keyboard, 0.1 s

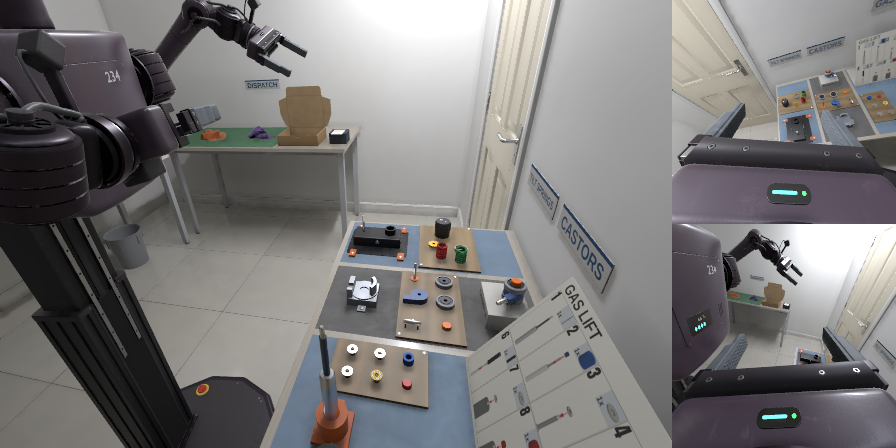R -225 89 446, 6 7 100, 97 -23 -4, 110. L -119 51 1031, 86 50 -13, -33 34 -88, 110. Base. Camera 658, -3 49 87, 100 6 0

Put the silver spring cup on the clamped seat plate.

B 2 25 -2.5
